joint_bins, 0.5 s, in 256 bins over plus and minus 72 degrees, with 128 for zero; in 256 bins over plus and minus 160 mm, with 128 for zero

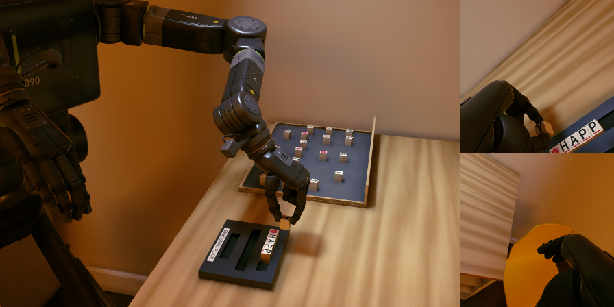R joints 81 68 -66 131 -116 86 -119, 414 -251 245, 0 0 -100, 100 0 0, 96, tips 15 -12 123, 21 106 124, 4 106 125, -13 107 122, -28 104 102. L joints 83 32 -99 92 43 -73 90, 569 147 75, 1 1 -100, -95 -30 -1, 5, tips 15 -32 124, 16 -60 126, 6 -45 62, -10 -42 56, -22 -42 51. Torso joints 307. Base. Camera 1027 -663 619, -54 74 -41, 81 59 0

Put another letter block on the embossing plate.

128 128 128 128 128 128 128 255 128 128 128 128 128 128 128 128 128 128 128 128 128 128 128 123 105 123 120 109 115 149 0 128 128 128 128 128 128 128 128 128 128 128 128 128 128 128 128 128 128 128
